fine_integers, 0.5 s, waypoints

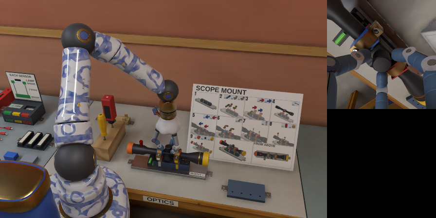R 384 -187 113, 1 0 -100, 26 -97 0, 34, tips 0 -26 147, 22 12 146, -20 13 146. Base. Camera -491 -384 915, 80 19 -57, 22 -98 -3
38400,-18655,11257,-31133,-4152,-141,3395,0,-2555,14663,2241,1190,14647,-2036,1273,14604,0,0,0

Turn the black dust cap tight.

38347,-18715,12814,-31133,-4151,-142,3481,0,-2609,14660,2277,1205,14644,-2213,1342,14606,15,-7,0
